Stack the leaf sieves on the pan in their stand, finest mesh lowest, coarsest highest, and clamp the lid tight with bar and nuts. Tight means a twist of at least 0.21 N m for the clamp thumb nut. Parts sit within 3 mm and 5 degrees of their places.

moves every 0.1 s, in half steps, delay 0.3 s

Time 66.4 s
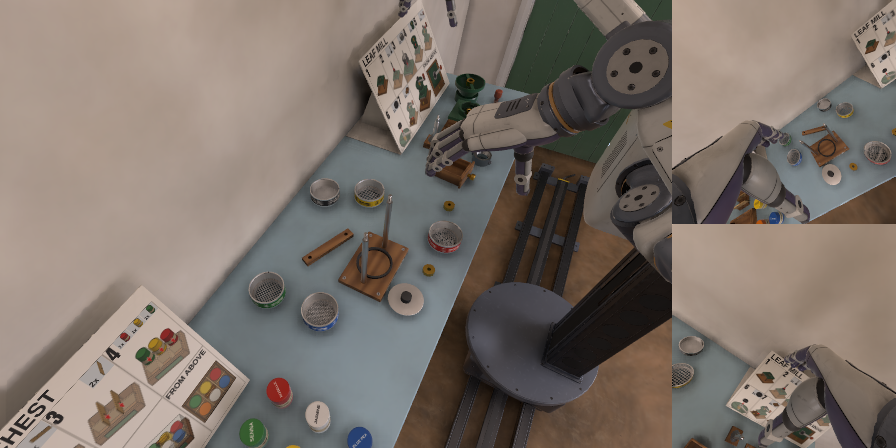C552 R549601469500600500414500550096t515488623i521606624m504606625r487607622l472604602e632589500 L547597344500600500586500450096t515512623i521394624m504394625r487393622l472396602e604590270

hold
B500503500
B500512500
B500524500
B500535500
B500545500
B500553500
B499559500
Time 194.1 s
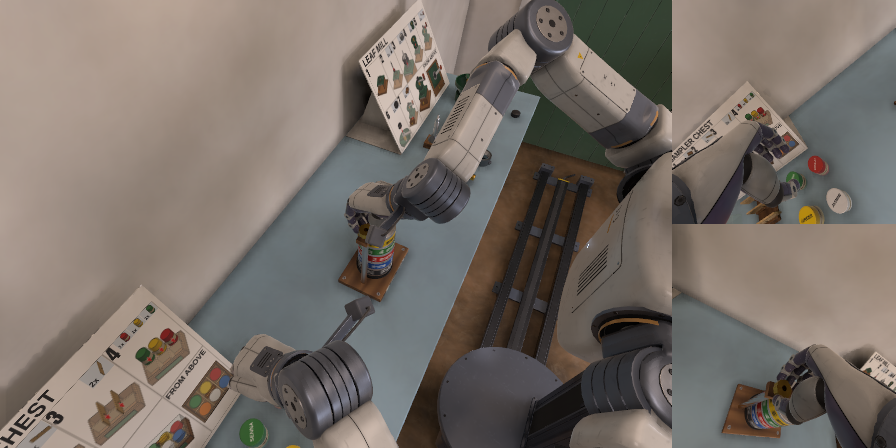C552 R510649358499600505438495578019t513532624i521565625m504566625r488561622l472563610e577583404 L475648292500600500584500446041t515481624i521426625m504425625r487425622l472423610e536623211

R501502502500512500500t501498500i500504500m500503500r500503500l500504500
R501502502498462501500t500497500i500504500m500504500r500505500l500505500
R503500501496420501500l500503500
R504498500496394500500i500499500m500501500r500502500
R504498500497384499500i500499500m500498500
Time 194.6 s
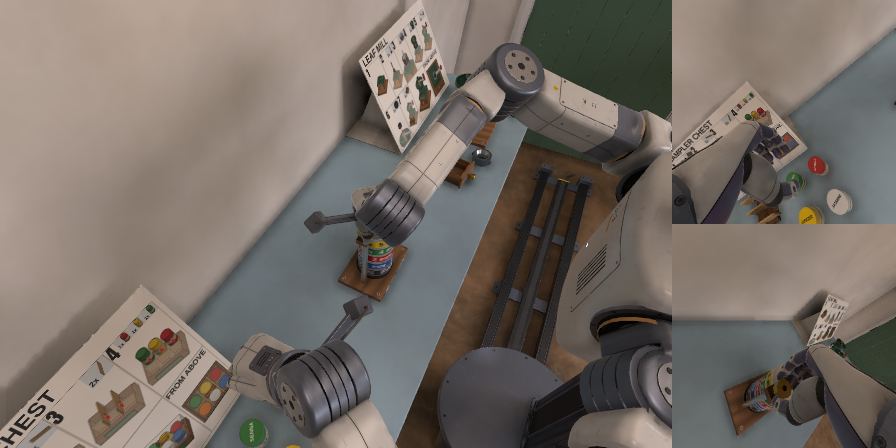C552 R510650359501600505484496599024t514529624i522568625m504568625r488563622l472566610e567595393 L474648292500600500584500446041t515481624i521426625m504425625r487425622l472423610e536623211

R504498500497380499500i500499500
R504498499497380499500t500498500r500502500l500503500
R502498499497382499500r500504500l500505500
R503500501497392499500t501498500i499501500m500501500e542542576
R501500502496402500500
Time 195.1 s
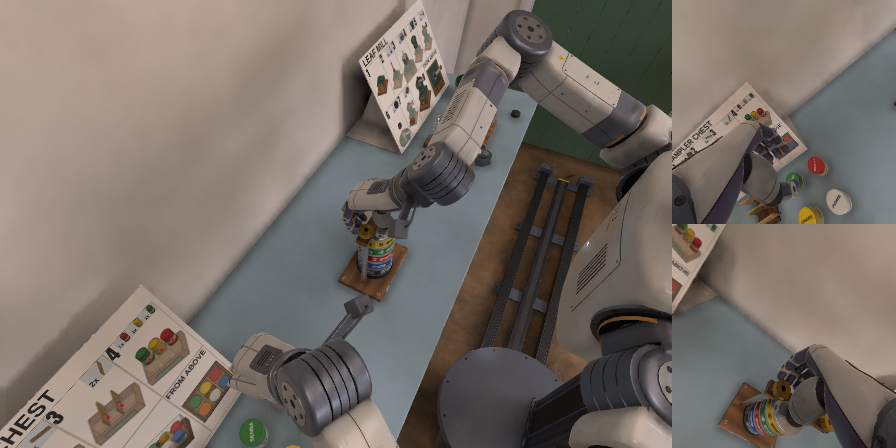C552 R511649359499600503408498539026t514527624i522568625m504569625r488566622l472568610e577593416 L475648293500600500584500446041t515481624i521426625m504425625r487425622l472423610e536623211

R500498500496414500500t501504500i499496500m500496500r500495500l500495500
R498498501497426499500i500496500
R498498501497458499500i500496500l500495500
R498498501497510499500t501505499i500498500m501500500r500497500l500496500
R499498498500552500500t501516495i500493498m501498499
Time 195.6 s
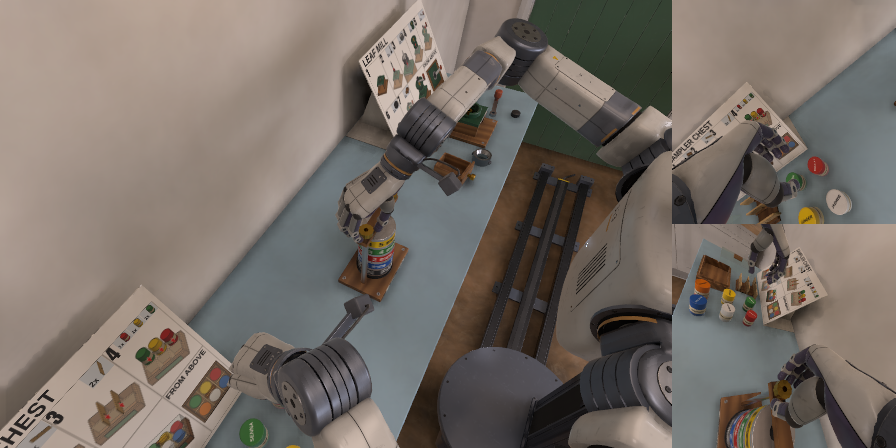C552 R511649359499600501413500451025t515527624i521567625m504567625r488567622l472570610e586604434 L475648293500600500584500446041t515481624i521426625m504425625r487425622l472423610e536623211

R499500498500576500500t502524492i500489496m500496498e493456477
R497500499500588500500t502520494i499490497e476480466
R496500500500600500500t503520493i499489497m500494498
R494500500500612500500t503521492i499488496m501493498
R494498500502618499500t503522492i499486496m501492498r500499500l500499500
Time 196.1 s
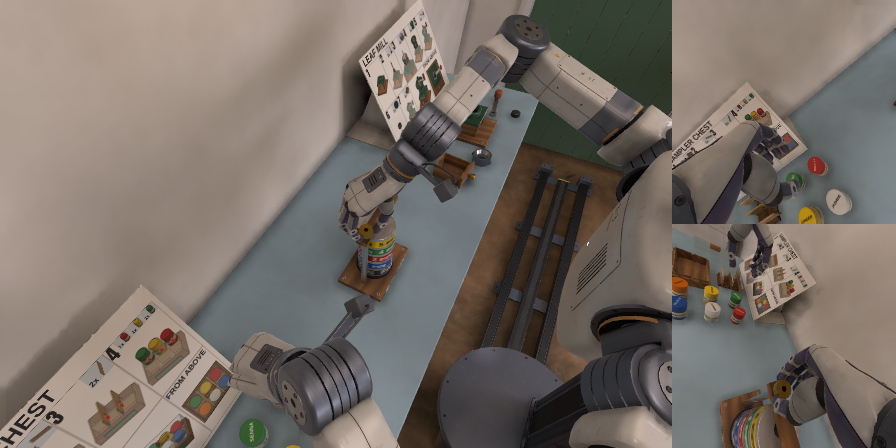C552 R511649359500600500402500479020t514531623i522565625m504567625r488563622l472565610e585602432 L475648293500600500584500446041t515481624i521426625m504425625r487425622l472423610e536623211

R494498502502620499500t503521493i499487496r500497500l500498500
R494500502502620499500t503520494i499488497m500493498
R495500504502618499500t502516495i499491497m500495498r500499500
R497498503502600499500t501507498i500496499m500498499r500501500l500501500
R499500503502574499500t500501500i500501500m500501500r500502500
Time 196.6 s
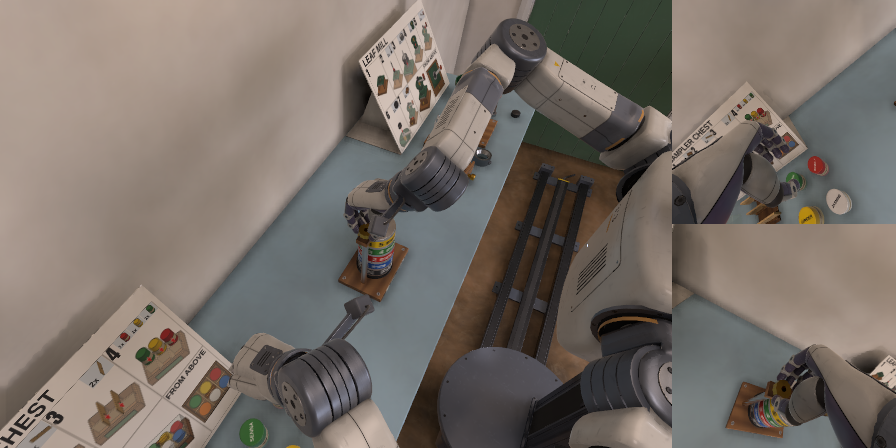C552 R510649359500600499426501567020t515530624i521565625m504566625r488562622l472564610e574595413 L475648292500600500584500446041t515481624i521426625m504425625r487425622l472423610e536623211

R501500502502524499500t500498500i500503500m500502500r500504500l500504500e491512482
R501500502502472499500t501497500i500504500m500504500r500505500l500505500
R503500501499428498500
R502500499499398498500i500501500m500501500
R504500499500384500500t500499500r500504500l500505500
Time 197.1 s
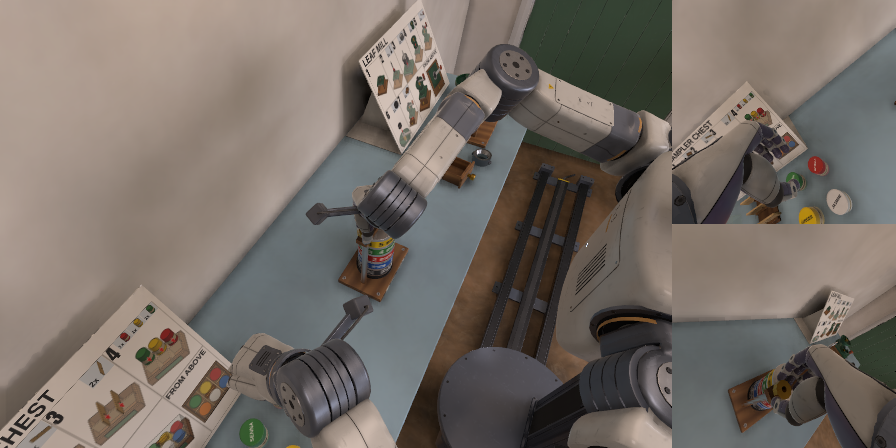C552 R510649359499600500489500599023t514528624i521566625m504567625r488563622l472564610e567597396 L474648292500600500584500446041t515481624i521426625m504425625r487425622l472423610e536623211

R504500499498382501500t500499500
R504500499498380501500t500499500
R504500500500382500500t500499500i500501500
R503500501500388500500
R503500501498398501500e532540554
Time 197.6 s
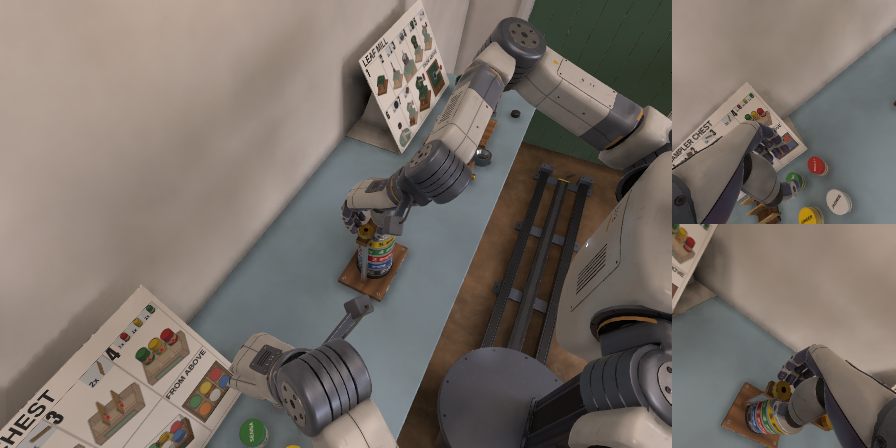C552 R510649359500600500415500553028t515526624i521569625m504569625r488569622l472572610e576596416 L475648293500600500584500446041t515481624i521426625m504425625r487425622l472423610e536623211

R500500500497410499500t500504500i500496500m500495500r500494500l500495500
R500498500497424499500
R498500501496454501500i500496500l500495500
R498500501498506501500t500503499m500499499r500497500l500495500
R500500500500550500500t501516495i500494498m500497498
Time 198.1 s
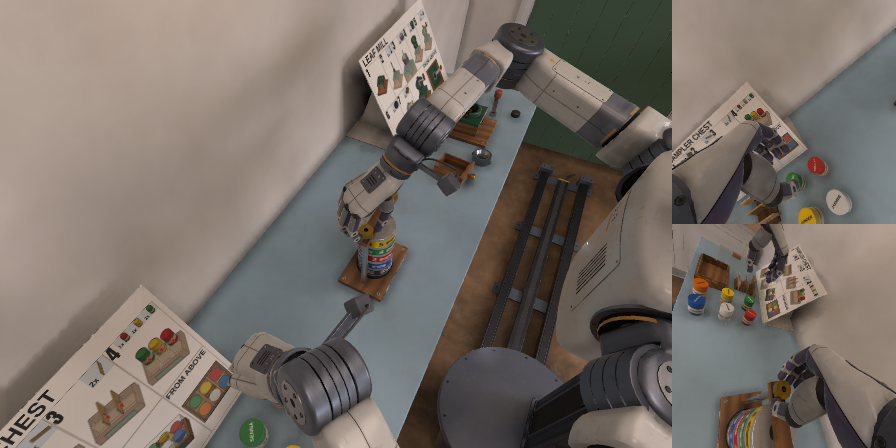C552 R511649359500600501412501452025t515527624i521567625m504567625r488567622l472570610e585606434 L475648293500600500584500446041t515481624i521426625m504425625r487425622l472423610e536623211

R499500498500576500500t502526491i499488496m501494498e492462479
R497500499500590500500t502520494i499490497m501494498e478472466
R496500500500602500500i499490497
R494500500500614500500t502520493i499489496m500493497
R494500500500618500500t502523492i499486496m500490497r500499500l500499500
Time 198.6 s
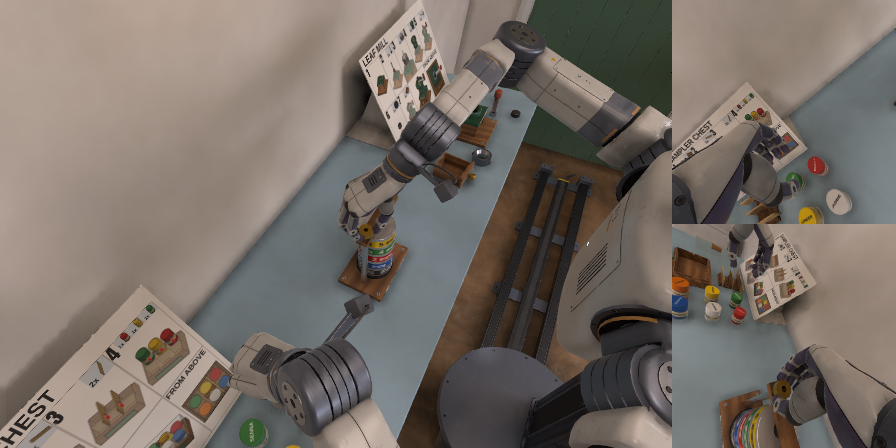C552 R511649359500600500402500479020t515531623i521565625m504566625r488563622l472564610e585605433 L475648292500600500584500446041t515481624i521426625m504425625r487425622l472423610e536623211

R494500502502620499500t502521493i499488497m500491498r500497500l500498500e454464398
R495500504502618499500t502520493m500492498
R498500505502618499500t502517495i500491498m500494498r500499500
R500500504500600500500t501507498i500496499m500498499r500501500l500501500
R499500503500574500500t500499500i500501500m500501500r500502500l500502500
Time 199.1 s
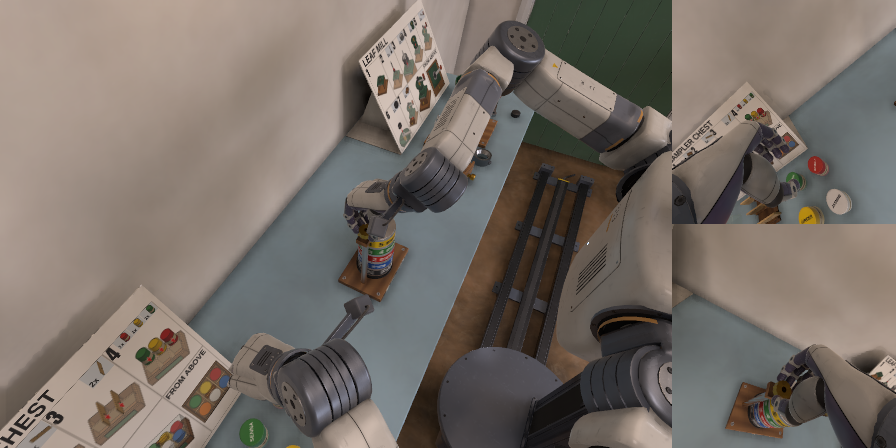C552 R510649359500600500434500575019t515530624i521564625m504565625r488561622l472563610e574595412 L475648292500600500584500446041t515481624i521426625m504425625r487425622l472423610e536623211

R501500502499542498500t500498500i500503500m500503500r500504500l500504500
R503500501499516498500t500498500i500504500m500503500r500505500l500504500
hold
Ri500500499
R500502500502498499500t500499500i500499500l500501500
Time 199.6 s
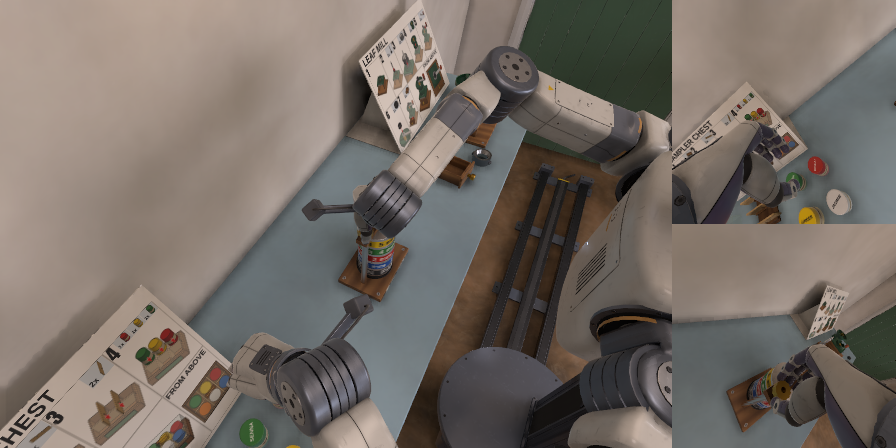C552 R510649359500600500497500600025t515527624i521567625m503568625r488563622l472565610e567597395 L475648293500600500584500446041t515481624i521426625m504425625r487425622l472423610e536623211

R499502498500478500500
R499500498500454500500
R500498500500424500500t500499500i500501500r500505500l500506500
R502500499500398500500m501500500l500505500
R504500499498386501500t500499500r500503500
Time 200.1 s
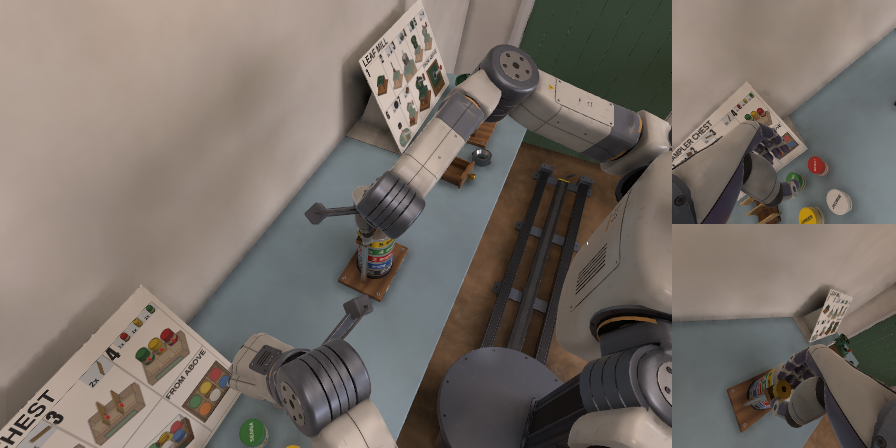C552 R510650359500600500491500600027t515526624i521568625m503569625r488566622l472568610e567597395 L474648292500600500584500446041t515481624i521426625m504425625r487425622l472423610e536623211

R504500499498382501500t500499500i500501500
R504500500500380500500m500501500
R504500500500382500500
R503500501498390501500
R501500502497398499500e532542556
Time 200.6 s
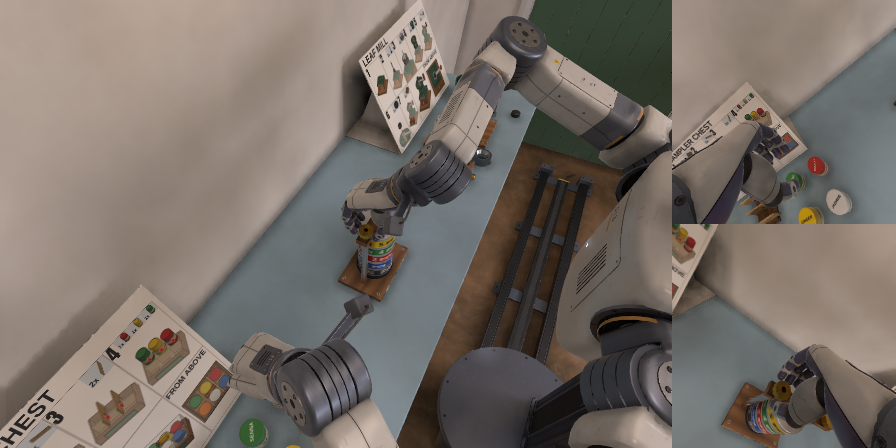C552 R510649359500600500410500543029t515525624i521569625m504569625r488570622l472572610e576595416 L475648293500600500584500446041t515481624i521426625m504425625r487425622l472423610e536623211

R501500502497408499500t500504500i500496500m500495500r500494500l500495500
R500498500498424501500
R498500501496456501500i500495500m500495500l500495500
R498500501498506501500i500499500m500499499r500496499l500495500
R500500500500548500500t501511497i500495498m500498498
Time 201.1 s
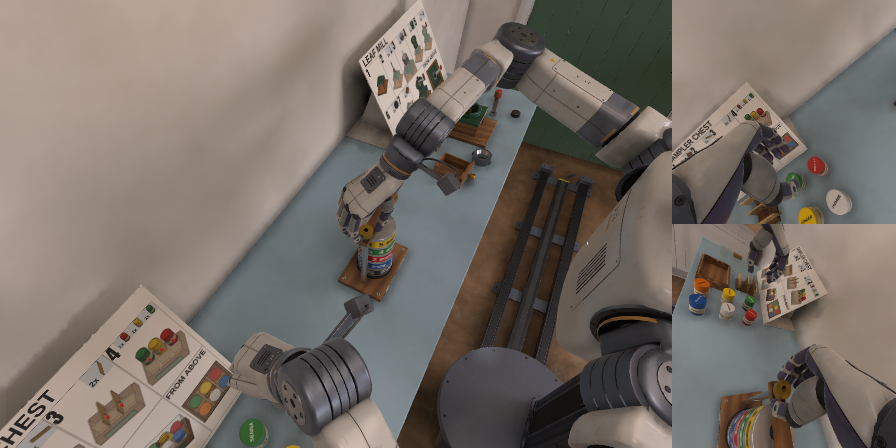C552 R511649359500600501413501451026t515526624i521567625m504568626r488567622l472570610e585606434 L475648293500600500584500446041t515481624i521426625m504425625r487425622l472423610e536623211

R499500498500576500500t502521493i499490497m500495498
R499500498500590500500t503523492i499488496m500493498e482458464
R497500499500602500500t503524492i499487496m501492498r500499500l500499500
R494500500500614500500t503522492m501491497r500498500l500498500
R494500500502618499500t503520493
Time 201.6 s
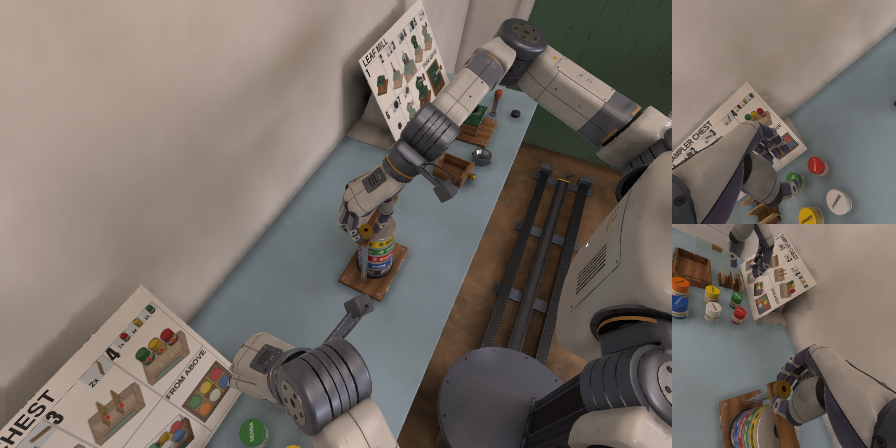C552 R511649359500600500402500479020t514531623i521565625m504566625r488562621l472564610e585604433 L475648293500600500584500446041t515481624i521426625m504425625r487425622l472423610e536623211

R494500502502618499500t503518494i499489497m500493498
R494500502500618500500t502515495i499491497m500494498
R497500503500618500500t502513496i499493498m500495498
R497500503502600499500t501506498i500497499m500498499
R499500503501574497500t501500500i500501500m500501500r500501500l500501500
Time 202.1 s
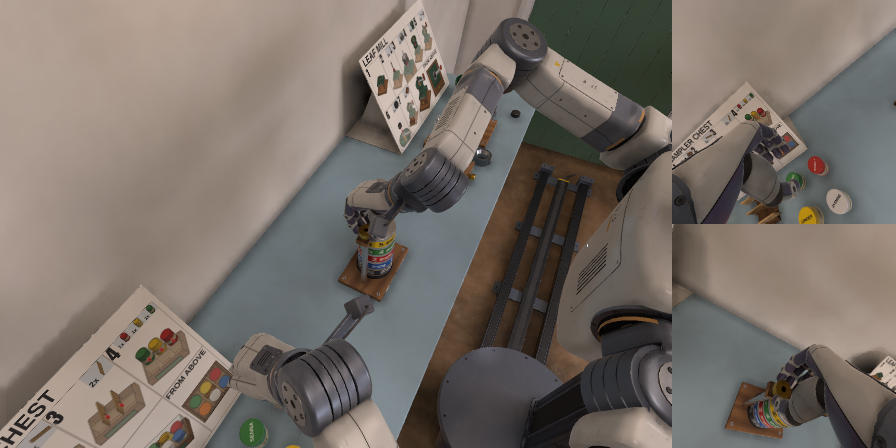C552 R510649359500600499426500567019t515530624i521564625m504565625r488560621l472562610e574594412 L475648292500600500584500446041t515481624i521426625m504425625r487425622l472423610e536623211

R501500502501522497500t500498500i500503500m500503500r500503500l500503500
R501500502499470498500t501497500i500504500m501504500r500504500l500504500
R502500499500426500500
R504500499500398500500t500499500i500501500m500501500r500502500l500502500
R504498499500384500500
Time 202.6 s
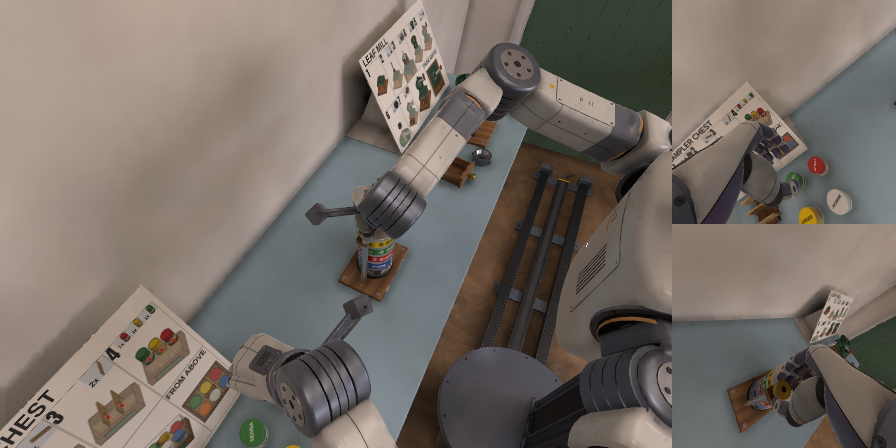C552 R510649359500600500486500599024t514527624i521566625m504568625r488562621l472564610e567596396 L474648292500600500584500446041t515481624i521426625m504425625r487425622l472423610e536623211

R504500499497382499500t500499500r500505500l500507500
R504500499497380499500i500501500r500505500
R502500499498382501500l500504499
R503500501498390501500t500499500r500502500e541540574
R503500501498398501500
